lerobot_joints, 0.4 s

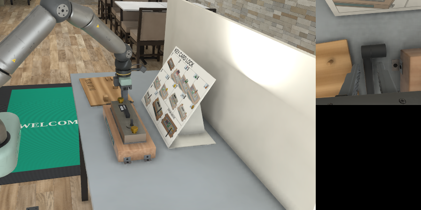R joints -23 42 5 88 -6 47 31, 572 263 32, 5 0 -100, 0 -100 0, 28. Torso joints 512. Base. Camera 284 -1063 656, 29 86 -43, 95 -29 6
{"j1.pos": -23.4, "j2.pos": 42.3, "j3.pos": 5.1, "j4.pos": 88.0, "j5.pos": -6.3, "j6.pos": 47.1, "j7.pos": 31.3, "grip.pos": 26, "t1.pos": 512.0, "forward.pos": 0.0, "left.pos": 0.0, "turn_left.pos": 0.0}

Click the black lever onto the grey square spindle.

{"j1.pos": -23.5, "j2.pos": 43.7, "j3.pos": 4.9, "j4.pos": 88.0, "j5.pos": -6.5, "j6.pos": 45.7, "j7.pos": 31.4, "grip.pos": 26, "t1.pos": 512.0, "forward.pos": 0.0, "left.pos": 0.1, "turn_left.pos": 0.0}
